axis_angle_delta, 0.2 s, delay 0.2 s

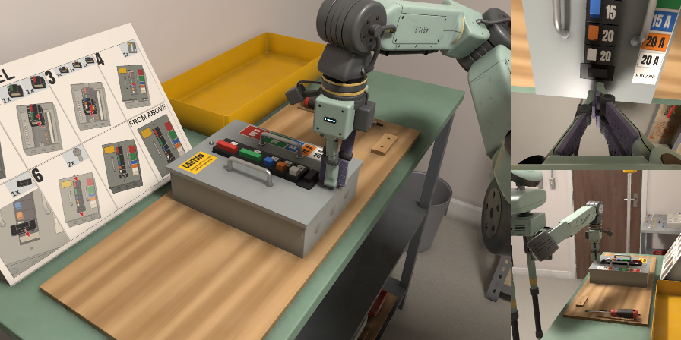R 511 2 110, 1 0 -100, 3 -100 0, 0. Base. Camera 300 608 548, 42 -71 -56, -86 -50 0

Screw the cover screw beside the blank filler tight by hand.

position: 0.0 0.0 0.2; rotation: -0.51 0.80 0.31 0.4; gripper: 1.0
